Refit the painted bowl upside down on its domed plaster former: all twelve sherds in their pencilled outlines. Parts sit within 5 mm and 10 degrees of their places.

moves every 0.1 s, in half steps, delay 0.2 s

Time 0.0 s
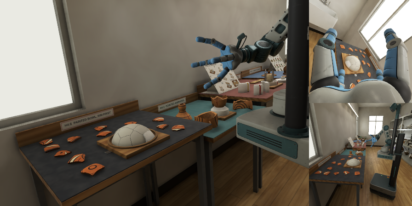C513 R548513461403507477478510597161t500407658i593500658m500593658r407500658e650462460

hold
B500500502
B500500506
B500500512
B500500519
B500500525
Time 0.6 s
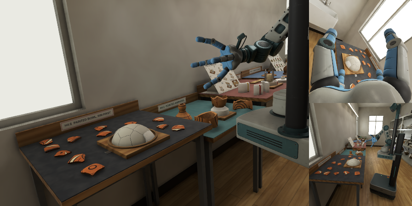C513 R547513459403507475476510596161t500407658i593500658m500593658r407500658e649462460

B500500531
B500500536
B500500541
R500500498 B500500546
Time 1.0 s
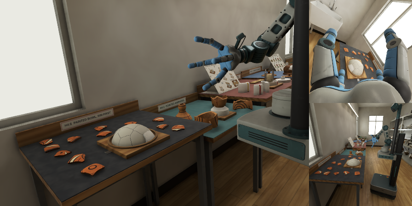C513 R544513451407507465466511593161t500407658i593500658m500593658r407500658e645462462

B500500551
B500500555
B500500559
B500500564
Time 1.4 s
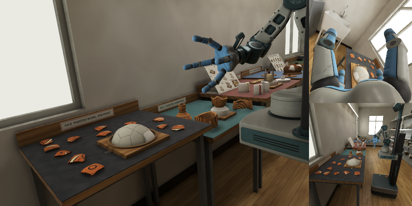C513 R541513438412507452453510588161t500407658i593500658m500593658r407500658e639462464

B500500568
B500500571
B500500574
B500500576
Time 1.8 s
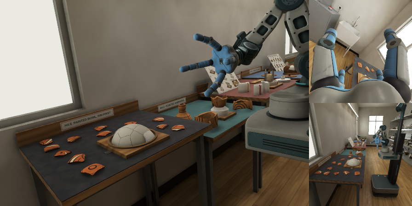C513 R540513420424507435436510576161t500407658i593500658m500593658r407500658e630462465

B500500579
B500500581
R500500498 B500500582
B500500582
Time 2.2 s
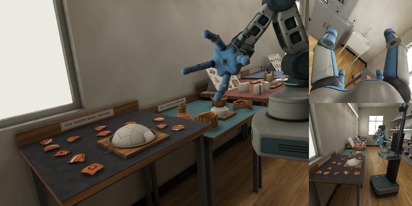C513 R543513398442507419419510558161t500407658i593500658m500593658r407500658e620462464

B500500583
B500500584
B500500583
B500500582
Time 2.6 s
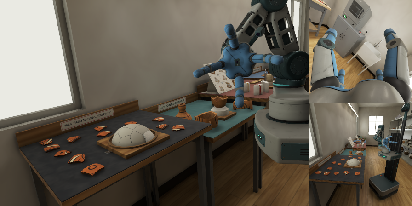C513 R553514377465507407407511536161t500407658i593500658m500593658r407500658e610462461

B500500580
B500500579
B500500577
B500500574
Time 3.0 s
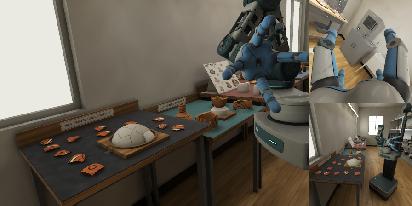C513 R568514357492507401401510509161t500407658i593500658m500593658r407500658e601462455

R498500500 B500500570
B500500567
B500500564
B500500560
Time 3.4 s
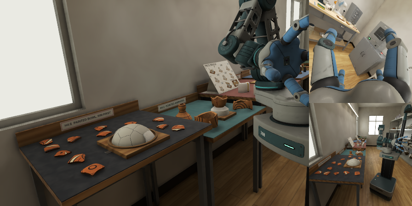C513 R582514347511507401401511489161t500407658i593500658m500593658r407500658e594462448

B500500555
B500500550
B500500545
B500500540
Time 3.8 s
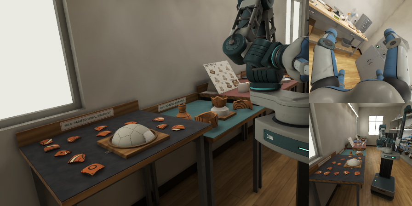C513 R596514340529507404405511472161t500407658i593500658m500593658r407500658e591462441

B500500534
B500500529
R498500502 B500500524
B500500518
